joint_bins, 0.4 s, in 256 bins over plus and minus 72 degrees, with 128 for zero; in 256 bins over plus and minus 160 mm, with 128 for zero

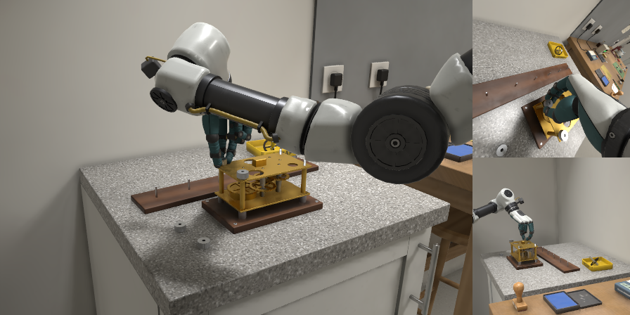R joints 42 -1 60 -37 -96 79, 575 -327 974, 0 1 -100, 9 -100 -1, 12, tips 16 33 124, 24 61 126, 7 60 125, -11 43 56, -22 42 51. Torso joints 440. Base. Camera 200 306 1227, 45 -83 -32, -88 -48 0

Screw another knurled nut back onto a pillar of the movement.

142 128 102 131 118 161 0 127 122 130 129 131 129 128 131 130 128 128 128 128 128 128 128 128 128 128
